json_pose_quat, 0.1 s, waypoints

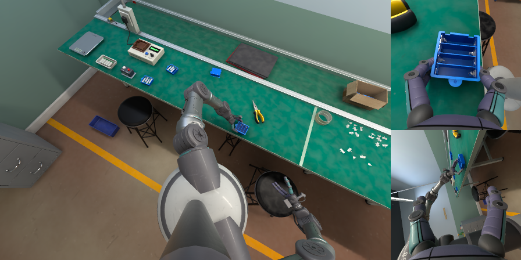R 372 -42 111, -9 98 -19, -9 -20 -98, 83, tips 0 -50 96, 8 49 97, -8 49 97. L 338 294 19, 52 -53 -67, -72 -70 0, 52, tips 0 33 96, 8 -31 97, -8 -31 97. Camera -3 54 812, 10 35 -93, 96 -29 0
{"right": {"position": [0.372, -0.042, 0.111], "rotation": [0.634, -0.771, 0.006, 0.061], "gripper": 0.083, "thumb": [0.000, -0.050, 0.096], "index": [0.008, 0.049, 0.097], "middle": [-0.008, 0.049, 0.097]}, "left": {"position": [0.338, 0.294, 0.019], "rotation": [0.156, 0.841, -0.355, 0.376], "gripper": 0.052, "thumb": [0.000, 0.033, 0.096], "index": [0.008, -0.031, 0.097], "middle": [-0.008, -0.031, 0.097]}}

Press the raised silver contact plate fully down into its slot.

{"left": {"position": [0.338, 0.294, 0.020], "rotation": [0.156, 0.843, -0.355, 0.372], "gripper": 0.037, "thumb": [0.000, 0.010, 0.092], "index": [0.008, -0.010, 0.094], "middle": [-0.008, -0.009, 0.093]}}
